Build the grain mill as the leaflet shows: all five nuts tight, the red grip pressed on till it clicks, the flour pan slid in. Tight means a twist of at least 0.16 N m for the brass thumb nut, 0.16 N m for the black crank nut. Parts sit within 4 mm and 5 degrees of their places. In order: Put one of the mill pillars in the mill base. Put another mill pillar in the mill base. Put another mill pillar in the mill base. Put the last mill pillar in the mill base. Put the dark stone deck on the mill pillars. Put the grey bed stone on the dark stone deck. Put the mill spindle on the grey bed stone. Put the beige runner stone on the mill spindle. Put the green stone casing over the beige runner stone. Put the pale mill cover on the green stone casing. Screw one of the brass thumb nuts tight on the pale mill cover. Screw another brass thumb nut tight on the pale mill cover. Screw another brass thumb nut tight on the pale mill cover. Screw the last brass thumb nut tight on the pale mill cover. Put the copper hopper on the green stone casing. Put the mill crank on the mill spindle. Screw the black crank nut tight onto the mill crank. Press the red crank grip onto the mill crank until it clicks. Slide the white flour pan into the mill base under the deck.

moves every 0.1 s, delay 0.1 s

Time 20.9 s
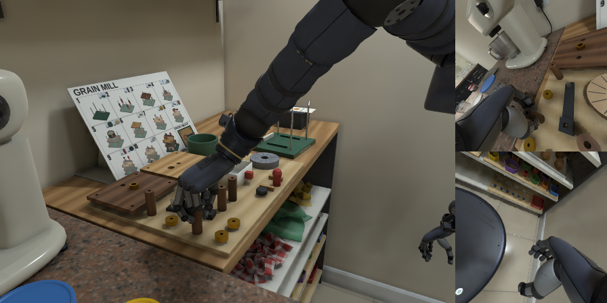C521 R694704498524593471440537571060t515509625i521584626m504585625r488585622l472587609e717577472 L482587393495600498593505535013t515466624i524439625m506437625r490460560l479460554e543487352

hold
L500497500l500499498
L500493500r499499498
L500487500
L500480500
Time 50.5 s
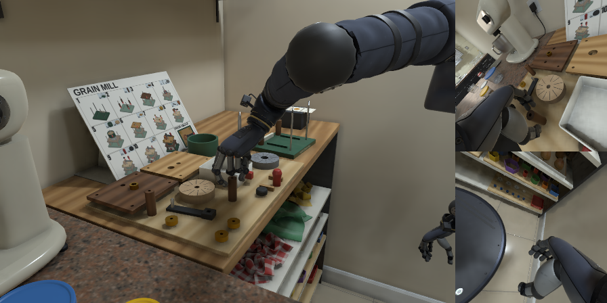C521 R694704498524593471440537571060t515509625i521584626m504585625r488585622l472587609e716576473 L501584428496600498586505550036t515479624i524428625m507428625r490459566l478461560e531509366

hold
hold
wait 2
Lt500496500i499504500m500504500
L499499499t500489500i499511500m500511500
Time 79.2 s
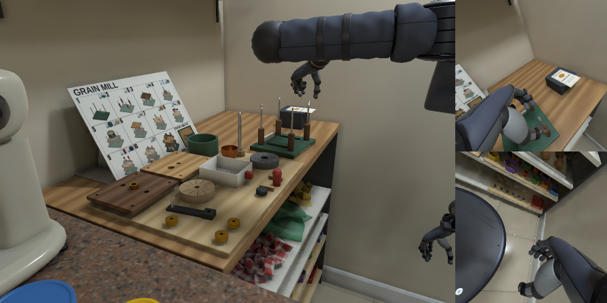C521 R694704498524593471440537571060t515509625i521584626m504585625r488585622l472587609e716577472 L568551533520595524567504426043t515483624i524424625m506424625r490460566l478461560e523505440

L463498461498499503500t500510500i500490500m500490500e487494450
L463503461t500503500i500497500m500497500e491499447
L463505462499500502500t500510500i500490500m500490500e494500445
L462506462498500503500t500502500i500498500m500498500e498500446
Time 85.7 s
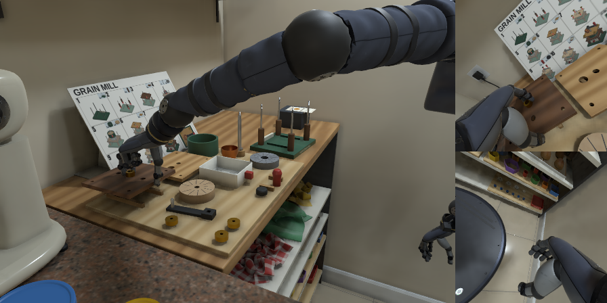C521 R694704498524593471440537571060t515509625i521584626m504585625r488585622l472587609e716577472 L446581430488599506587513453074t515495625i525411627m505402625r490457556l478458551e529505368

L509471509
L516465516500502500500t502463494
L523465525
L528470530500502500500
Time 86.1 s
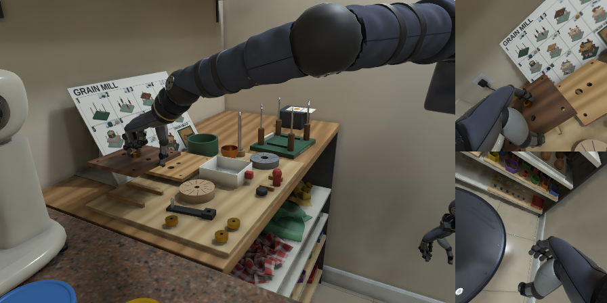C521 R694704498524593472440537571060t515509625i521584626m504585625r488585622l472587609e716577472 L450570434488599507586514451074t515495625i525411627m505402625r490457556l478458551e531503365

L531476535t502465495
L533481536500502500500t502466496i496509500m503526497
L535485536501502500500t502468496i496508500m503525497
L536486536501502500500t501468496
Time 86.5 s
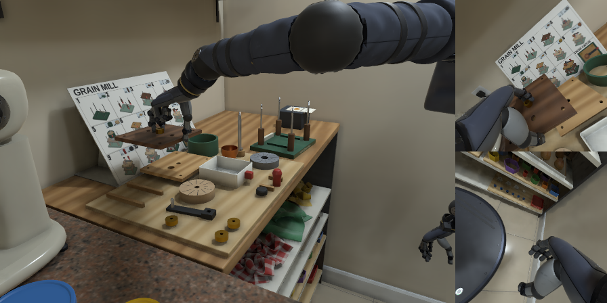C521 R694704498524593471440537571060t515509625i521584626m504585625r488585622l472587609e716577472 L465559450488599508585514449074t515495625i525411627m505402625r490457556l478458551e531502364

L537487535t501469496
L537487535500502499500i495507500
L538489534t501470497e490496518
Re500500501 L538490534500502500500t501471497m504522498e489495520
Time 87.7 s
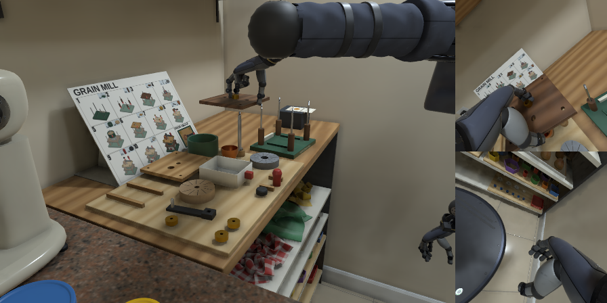C521 R694704498524593471440537571060t515509625i521584626m504585625r488585622l472587609e717577472 L513547492489599510582515444074t515495625i525410627m505402625r490457556l478458551e519499394

L542493531500501500500
L541493531t501469496i495508500m503525497e500495548
L541493531500501500500t502464495i495510500m503527497e504493550
L542494530t502463495i495511500e507495550
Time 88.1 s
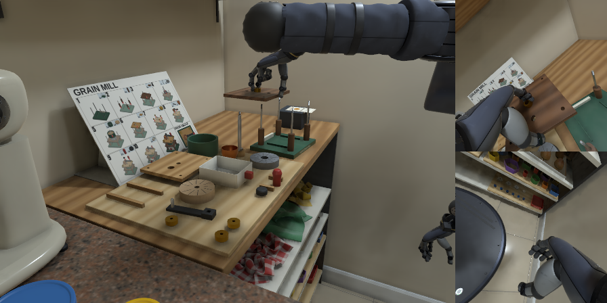C521 R694704498524593471440537571060t515509625i521584626m504585625r488585622l472587609e717577472 L533544507489599510581514443074t515496625i524410627m506402625r490457556l478458551e518498415

L543496530501501500500e510498549
L542501530501502500500e513500547
L536510527e515506543
L530518521500501500500e514511535
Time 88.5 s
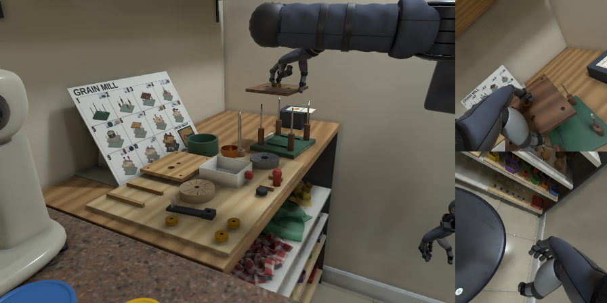C521 R694704498524593471440537571060t515509625i521584626m504585625r488585622l472587609e716576472 L551543521490599511580514442074t515496625i524411627m506402625r490457556l478458551e522497437

L518520512501501500500e509510520
L507517505501501500500
L501509500
L500502499
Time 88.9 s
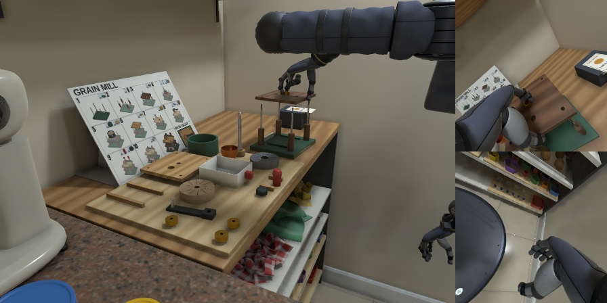C521 R694704498524593471440537571060t515509625i521584626m504585625r488585622l472587609e716577472 L558551526490599511579515441074t515496625i524411627m506402625r490457556l478458551e526501447

hold
hold
hold
L500503499
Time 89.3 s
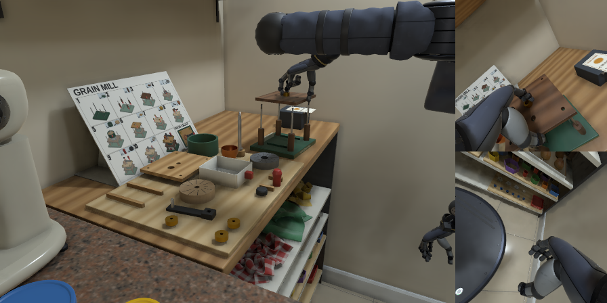C521 R694704498524593471440537571060t515509625i521584626m504585625r488585622l472587609e716576472 L558552525490599511579514441074t515496625i524411627m506402625r490457556l478458551e526501447

L500506499501500499500
L501507500
L501506500
L501506500
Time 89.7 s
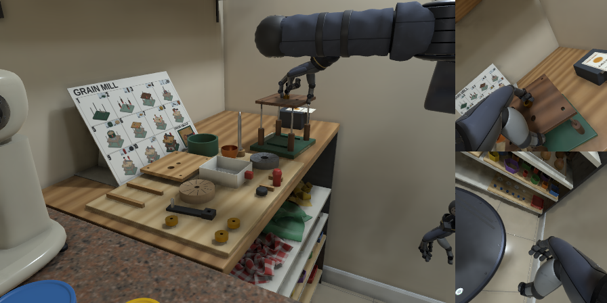C521 R694704498524593471440537571060t515509625i521584626m504585625r488585622l472587609e716576472 L558554525491599512579514441074t515496625i524411627m506402625r490457556l478458551e526503446

L500506500
hold
hold
hold
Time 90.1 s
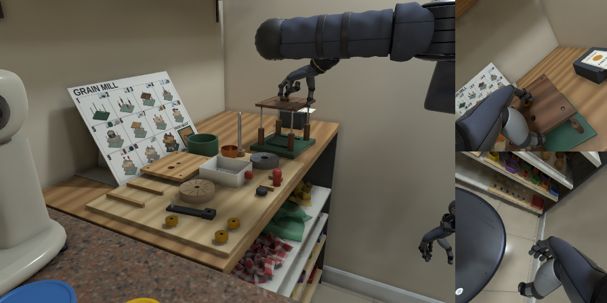C521 R694704498524593471440537571060t515509625i521584626m504585625r488585622l472587609e716576472 L558556526491599512579514441074t515495625i524411627m506402625r490457556l478458551e526505447

hold
hold
hold
L501498499
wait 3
L501502499
L501506499
L501508499
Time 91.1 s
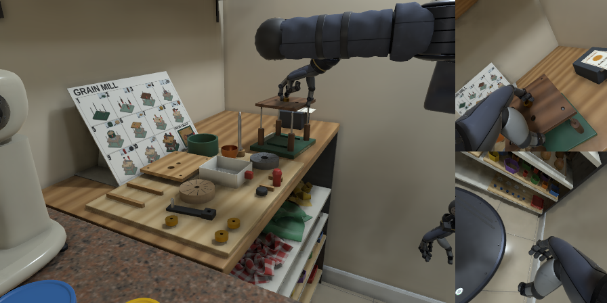C521 R694704498524593471440537571060t515509625i521584626m504585625r488585622l472587609e716576472 L558557526491599512579514441074t515495625i524411627m506402625r490457556l478458551e526505447

L501507499t503463495i494511500m503528497
L502504499
hold
hold
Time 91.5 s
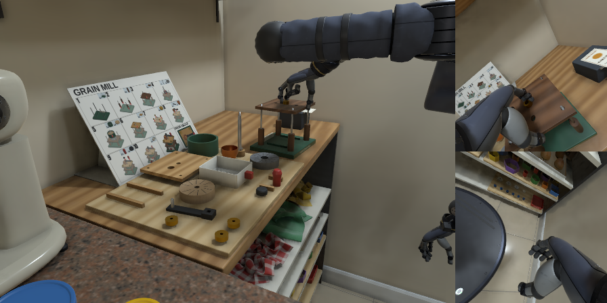C521 R694704498524593471440537571060t515509625i521584626m504585625r488585622l472587609e716576472 L558559525491599512579514441074t515495625i524410627m506402625r490457556l478458551e527506447

L501502500
L500501500
L500501500500499500500
L500501499500498500500
L500501498500499500500
L500501497500501500500
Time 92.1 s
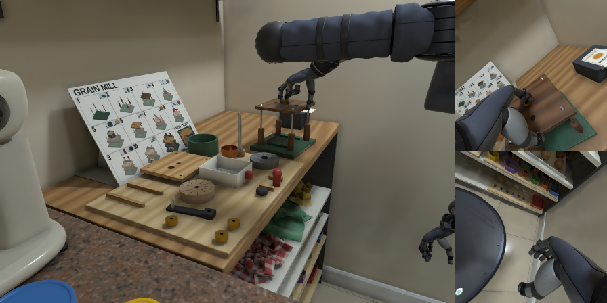C521 R694704498524593471440537571060t515509625i521584626m504585625r488585622l472587609e716577472 L558559525491599512580514442074t515495625i524410627m506401625r490457556l478458551e527506447

L501501497500502500500
L502501497500502500500
L503501499500500500500
L504501501500498500500
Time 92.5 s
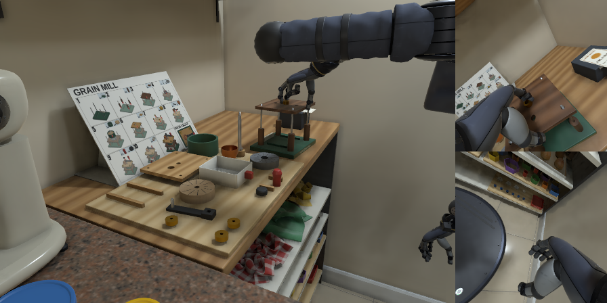C521 R694704498524593471440537571060t515509625i521584626m504585625r488585622l472587609e716576472 L558559525491599512578514440074t516495625i524410627m506401625r490457556l478458551e526506446

L503501502500498500500
L502501502500498500500
L500501501500500500500
L499501500500502500500e498496497
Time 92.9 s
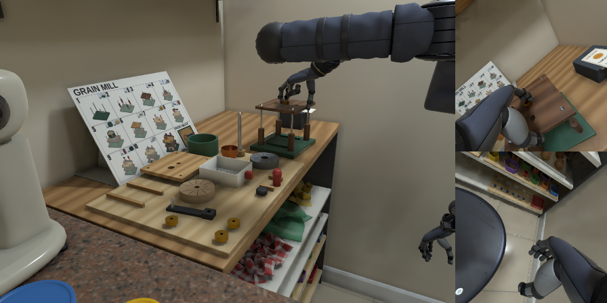C521 R694704498524593471440537571060t515509625i521584626m504585625r488585622l472587609e716576472 L558559526491599512580514442074t514495625i524410627m506401625r490457556l478458551e527507447

L498501498500502500500
L498501498500502500500
L500502498500500500500
L501503499500498500500
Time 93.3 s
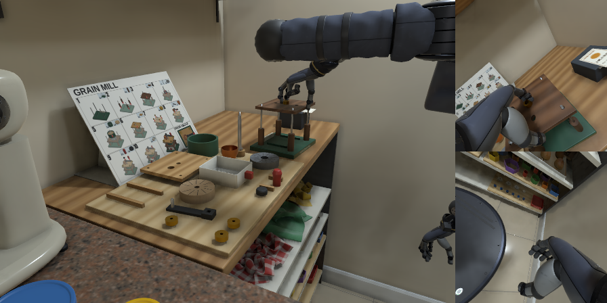C521 R694704498524593471440537571060t515509625i521584626m504585625r488585622l472587609e717577472 L558559525492599512578514439074t516495625i524410627m506401625r490457556l478458551e526505446

L502501500
Li494512500m504527497
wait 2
L501499499502499499500
L501498498502498499500
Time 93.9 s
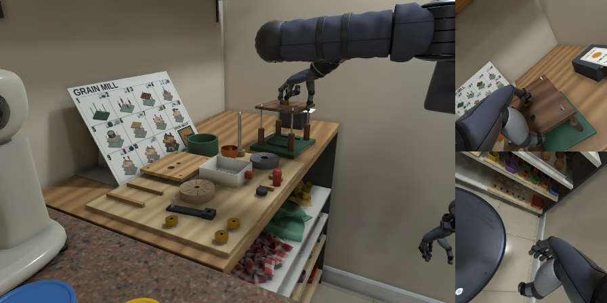C521 R694704498524593471440537571060t515509625i521584626m504585625r488585622l472587609e716577472 L558559525491599511579514441074t515495625i524410627m506401625r490457556l478458551e527506447

L502498498m504529497
L503498498501500500500
L503498498501502500500
L503498499501503500500m504527498
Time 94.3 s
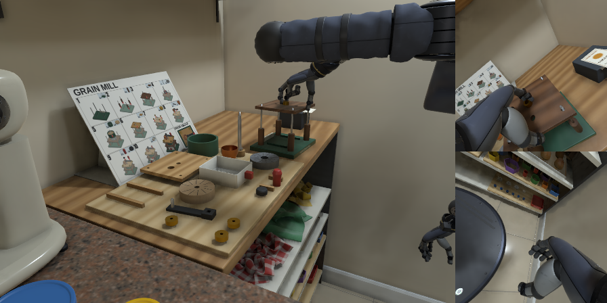C521 R694704498524593471440537571060t515509625i521584626m504585625r488585622l472587609e716577472 L558559525492599512580514442074t514494625i524410627m506401625r490457556l478458551e526506446

L503498501
L502498502501500500500
L501498502501498500500
L499498501501497500500i494511500m504528497
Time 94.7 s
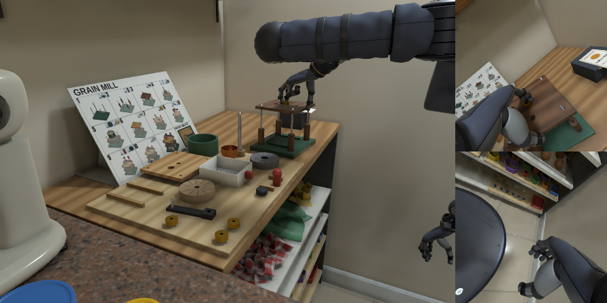C521 R694704498524593471440537571060t515509625i521584626m504585625r488585622l472587609e717577472 L558559526492599513579514440074t515495625i523410627m506401625r490457556l478458551e526506446

L498499500
L498499498500500500500t505464495m503529497
L499499496500502500500
L500500495501503500500
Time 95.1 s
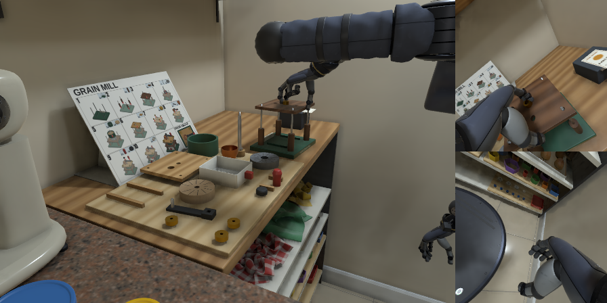C521 R694704498524593471440537571060t515509625i521584626m504585625r488585622l472587609e717577472 L558559526492599513580514442074t515495625i524410627m507401625r490457556l478458551e526506446

L502500496501501500500
L503500498500499500500
L503501499t502464494m503527497
L502502500500499500500
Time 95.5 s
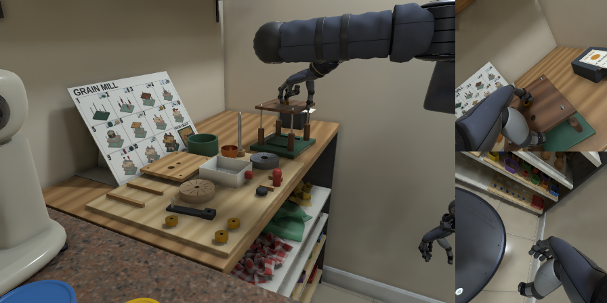C521 R694704498524593471440537571060t515509625i521584626m504585625r488585622l472587609e717577472 L558559525492599513579514440074t516495625i524410627m507401625r490457556l478458551e526506445

hold
L501501500t503465495m504526498
hold
Lt503467495i494511500m504525498
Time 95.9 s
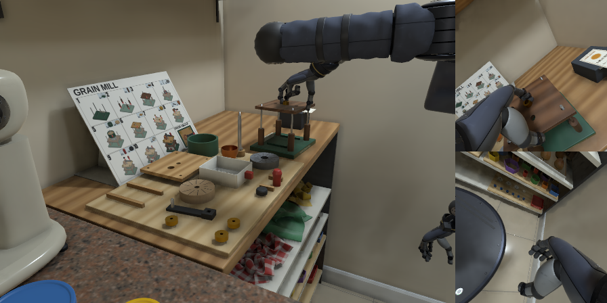C521 R694704498524593471440537571060t515509625i521584626m504585625r488585622l472587609e716577472 L558559525492599513579514440074t515494625i524410627m507400625r490457556l478458551e526507445

L501500500501499500500
L501499500501498500500t503468496i494510500
L502498500502498499500
L501498500502500499500
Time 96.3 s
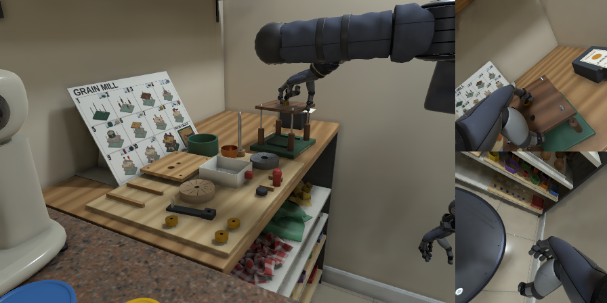C521 R694704498524593471440537571060t515509625i521584626m504585625r488585622l472587609e717577472 L558560525492599513580514441075t514494625i524410627m507400625r490457556l478458551e526507446

L501499500501502500500t505469496i494509500m503524499
L500499500500502500500
L499499500
L499500499501499500500
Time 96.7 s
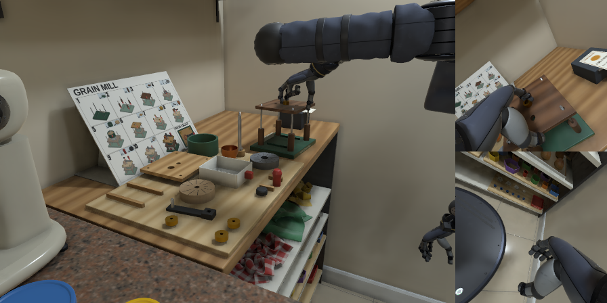C521 R694704498524593471440537571060t515509625i521584626m504585625r488585622l472587609e717577472 L558559526493599514579514440075t515494625i523409627m507400625r490457556l478458551e526507445

L499500499501498500500
L500500498500497500500t503470496m503525498
hold
L501500497500500500500
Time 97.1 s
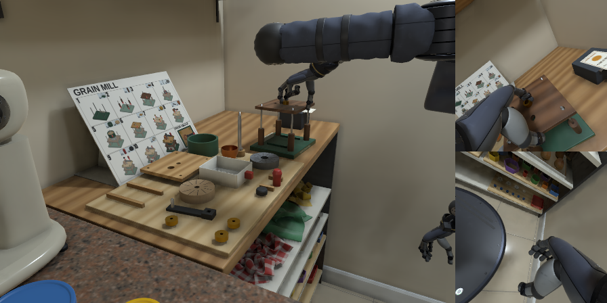C521 R694704498524593471440537571060t515509625i521584626m504585625r488585622l472587609e717577472 L558559526493599514580514442075t515494625i523409627m507400625r490457556l478458551e526507445

L502500497500502500500
L502500498501502500500t504471497i494509500m503523499
L502500500t504473497i494508500
L502500501500499500500t503474497m504522499e501497503
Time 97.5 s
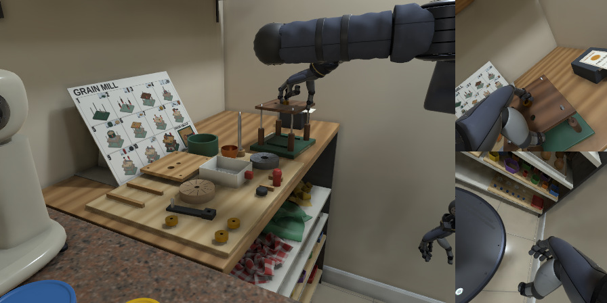C521 R694704498524593471440537571060t515509625i521584626m504585625r488585622l472587609e717577472 L558559525493599515579514440075t516494625i523409627m506400625r490457556l478458551e526507445

L502500502500497500500t503474498i494507500
L501500501t503475498
L500501499500500500500t504475498
Lt505473498i495507500m503524499
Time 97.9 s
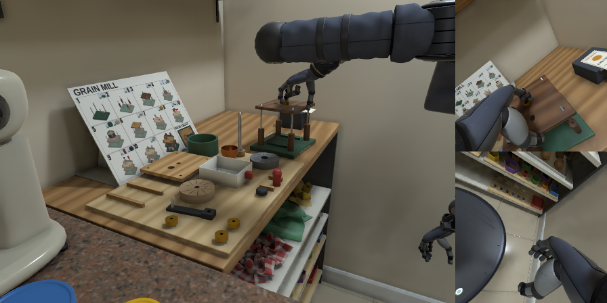C521 R694704498524593471440537571060t515509625i521584626m504585625r488585622l472587609e717577472 L558559526493599514580514442075t514495625i523409627m507400625r490457556l478458551e526506446

Lt505471497i495508500
Li495509500m503525499
Lt504470496m503526498
Lt504470497m503524499
L500498499502500499500
L499496500
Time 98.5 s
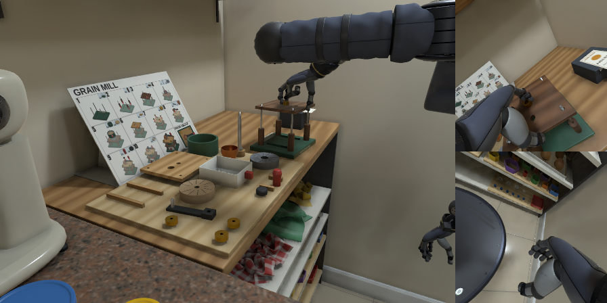C521 R694704498524593471440537571060t515509625i521584626m504585625r488585622l472587609e717577472 L558560526493599514579514441075t515495625i524409626m507400625r490457556l478458551e526506445

L498497499502500499500
L497498498501501499500t504471497i495508500m503525498
L499500497
L500500497501498500500
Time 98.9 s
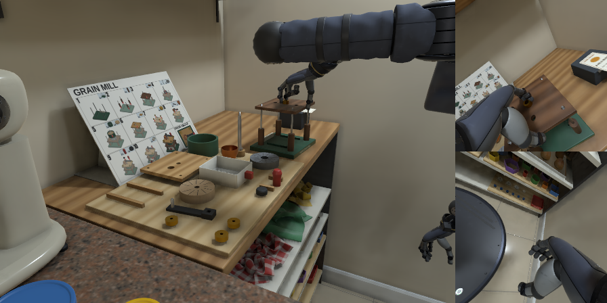C521 R694704498524593471440537571060t515509625i521584626m504585625r488585622l472587609e717577472 L558559525494599516579514440075t517495625i523410626m507401625r490457556l478458551e525506443

L503499498501497500500
L504499498500497500500t501472497i494507500
L505499499m503522499
L505499500500500500500
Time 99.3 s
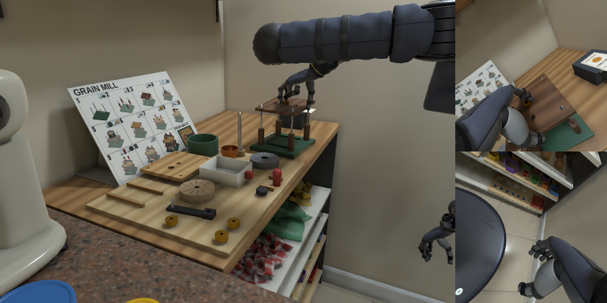C521 R694704498524593471440537571060t515509625i521584626m504585625r488585622l472587609e717577472 L558559525494599516580514442075t515494625i524409626m507400625r490457556l478458551e525507444

L504499501500502500500t504473498
L502499502500503500500
L500499502500501500500t504475498
L499498502501498501500t503473498m503528498
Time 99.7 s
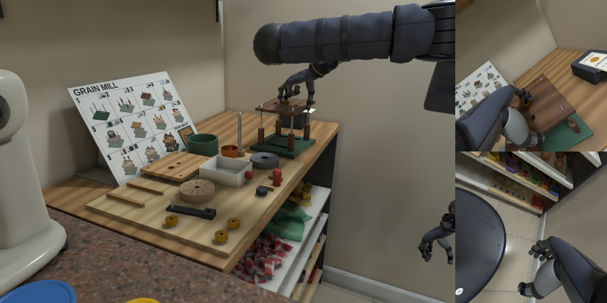C521 R694704498524593471440537571060t515509625i521584626m504585625r488585622l472587609e717577472 L558559525495599516579514440075t516495625i523409626m507400625r490457556l478458551e525507444

L499498501501497501500t504467496i496510501m502530497
L499499500500498500500t504464495i496510501
L500501499t504463495
L502503498500501500500
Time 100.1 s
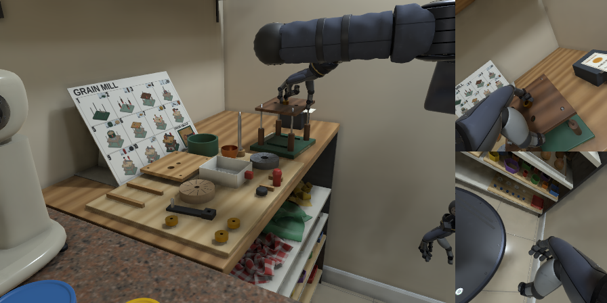C521 R694704498524593471440537571060t515509625i521584626m504585625r488585622l472587609e717577472 L558559526494598516580514442075t515496625i523411627m507401626r490457556l478458551e526507444

hold
hold
L502500499
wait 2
L501499499499500500500
L501498498498501501500
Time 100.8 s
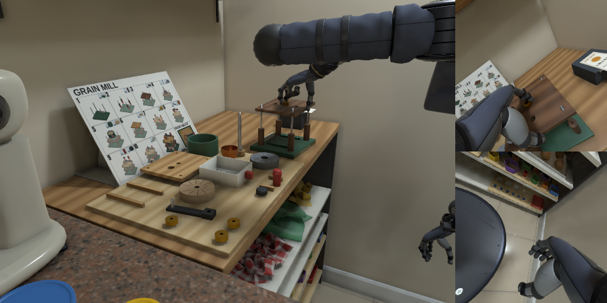C521 R694704498524593471440537571060t515509625i521584626m504585625r488585622l472587609e717577472 L558560525494598516580515441075t515495625i523410627m506401626r490457556l478458551e525508444

hold
L503498498
L504498499500498500500
L505498500500497500500
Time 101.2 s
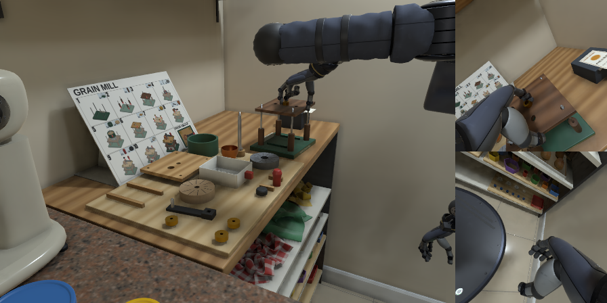C521 R694704498524593471440537571060t515509625i521584626m504585625r488585622l472587609e717577472 L558559525493599515579514440075t516495625i523410627m506401626r490457556l478458551e525507444

L504498501
L503498502
L501498501500501500500e500497500
L500499500500503500500e498494497
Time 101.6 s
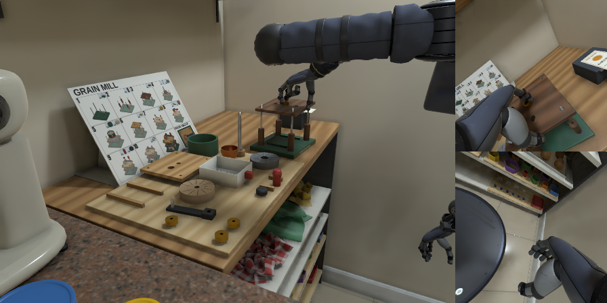C521 R694704498524593471440537571060t515509625i521584626m504585625r488585622l472587609e717577472 L558559526493599514580514442075t514495625i523410627m506401626r490457556l478458551e526507446

L499499499e498498496
L499498499e499499498
L500499498500497500500
L501499498500496500500
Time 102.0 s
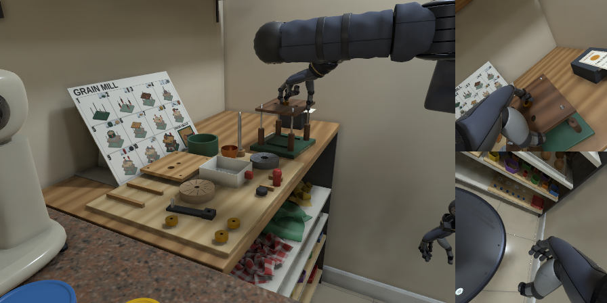C521 R694704498524593471440537571060t515509625i521584626m504585625r488585622l472587609e716576472 L558559525494599514579514440075t517495625i523410627m506401626r490457556l478458551e526506444

L502499498
L503499498
L502500498500501501500
L502501499
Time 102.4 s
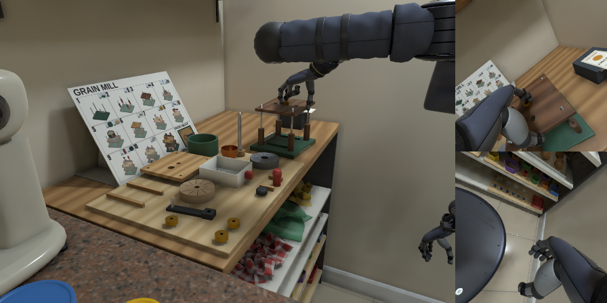C521 R694704498524593471440537571060t515509625i521584626m504585625r488585622l472587609e717577472 L558559525493599514580514442074t515495625i523410627m506401626r490457556l478458551e526506445

L502501500500500500500
hold
hold
L501500500498500501500
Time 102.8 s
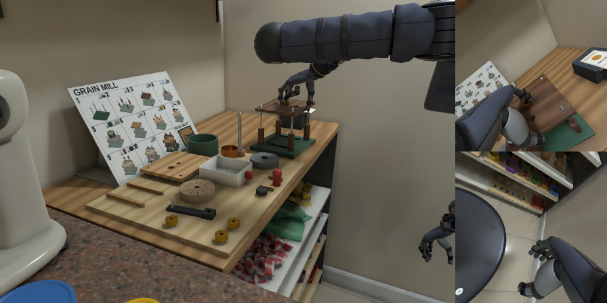C521 R694704498524593471440537571060t515509625i521584626m504585625r488585622l472587609e717577472 L558560525493599514580514441075t515495625i523410627m506401626r490457556l478458551e526506445

L501499500497501502500
hold
L500500499499501501500
L500500499499500500500
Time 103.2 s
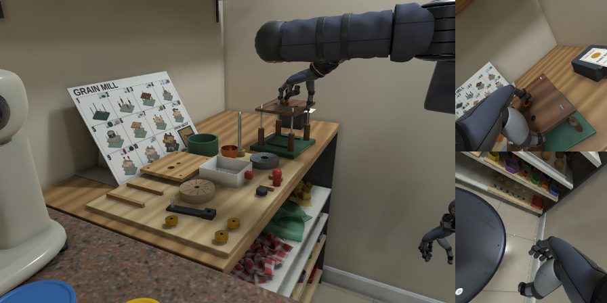C521 R694704498524593471440537571060t515509625i521584626m504585625r488585622l472587609e716577472 L558559525491599512579514440075t516495625i523410627m506401626r490457556l478458551e526506446

L500500499500499500500
L500500500500498500500
hold
L501500501
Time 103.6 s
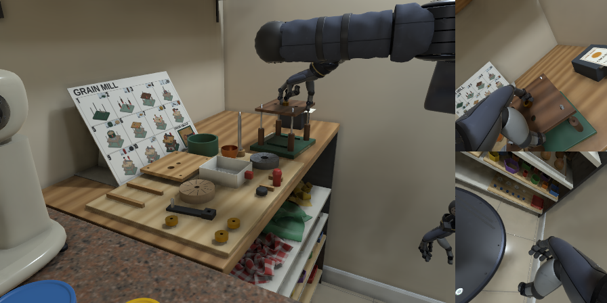C521 R694704498524593471440537571060t515509625i521584626m504585625r488585622l472587609e716577472 L558560525491599512579514440075t516495625i523410627m506401626r490457556l478458551e526506446

L502499500
L502499499500500500500
L501499498500501500500
hold
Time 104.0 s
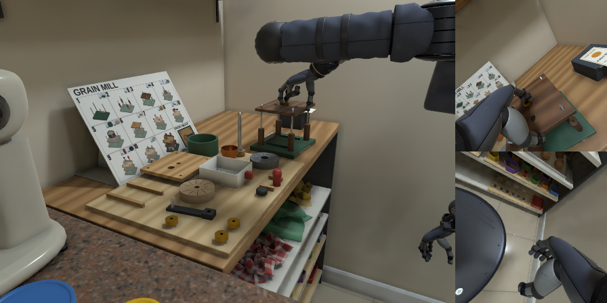C521 R694704498524593471440537571060t515509625i521584626m504585625r488585622l472587609e717577472 L558560526492599511579514440075t516495625i523410627m506401626r490457556l478458551e527506447

L501499499
L501499500500499501500
Lt502464494i497510500m502530496
hold
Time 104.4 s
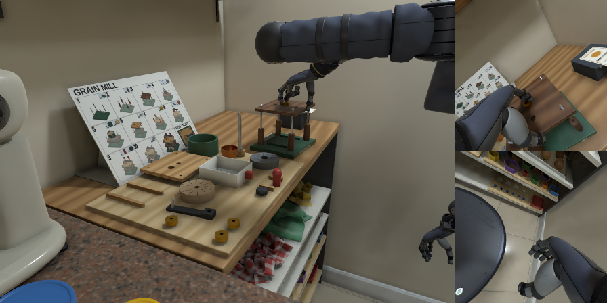C521 R694704498524593471440537571060t515509625i521584626m504585625r488585622l472587609e716577472 L558560525491599511579514440075t516495625i523410627m506401626r490457556l478458551e526506447

hold
L500507499
L500517499
L501526499499500500500t502465495i496509500m502527497e503511503
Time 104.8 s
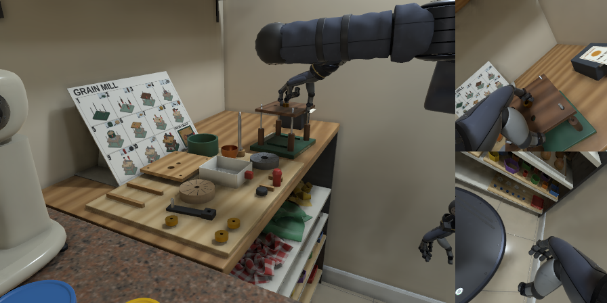C521 R694704498524593471440537571060t515509625i521584626m504585625r488585622l472587609e717577472 L558562525491599511579514440074t516495625i524410627m507401626r490457556l478458551e527507447

L501529500499500501500t502466496i496508500m502525498e504511505
L501524500t502468496i496507500m502524498
L501517500m502527497
L501511500
